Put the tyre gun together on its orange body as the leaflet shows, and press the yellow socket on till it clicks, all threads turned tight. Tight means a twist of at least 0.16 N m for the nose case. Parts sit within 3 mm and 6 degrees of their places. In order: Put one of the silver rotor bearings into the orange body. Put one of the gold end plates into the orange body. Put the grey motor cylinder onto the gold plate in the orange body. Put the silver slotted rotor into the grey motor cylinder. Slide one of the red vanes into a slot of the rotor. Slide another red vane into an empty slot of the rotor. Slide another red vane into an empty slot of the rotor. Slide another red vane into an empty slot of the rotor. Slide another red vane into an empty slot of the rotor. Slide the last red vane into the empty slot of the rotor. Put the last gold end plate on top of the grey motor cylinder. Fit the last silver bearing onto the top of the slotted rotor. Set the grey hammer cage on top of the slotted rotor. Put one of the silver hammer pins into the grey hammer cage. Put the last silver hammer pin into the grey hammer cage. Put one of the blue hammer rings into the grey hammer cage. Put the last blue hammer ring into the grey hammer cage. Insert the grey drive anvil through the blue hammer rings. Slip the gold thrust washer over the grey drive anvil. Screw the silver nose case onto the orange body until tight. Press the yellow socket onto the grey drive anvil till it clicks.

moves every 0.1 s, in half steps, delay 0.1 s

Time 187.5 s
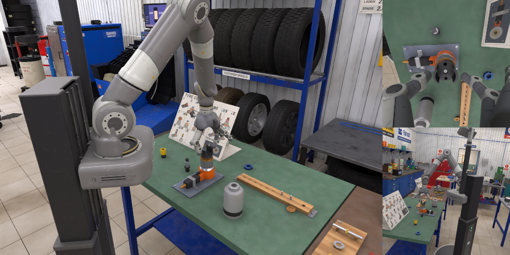C524 R517645531502600501578498562065t500455676i530624658m500543678r470624658e499499471

R500474500
R498478500
R500488500
R500496500
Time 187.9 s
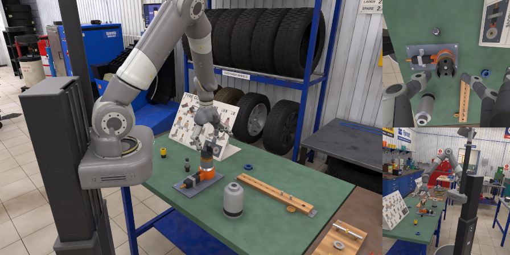C524 R517640531502600501578498562065t500455676i530625657m500543678r470624657e496496469

hold
hold
R512494493500502500500t500508500m500492500
R529490483500506500500t500512500m500488500
R551494470500508500500t500512500m500488500
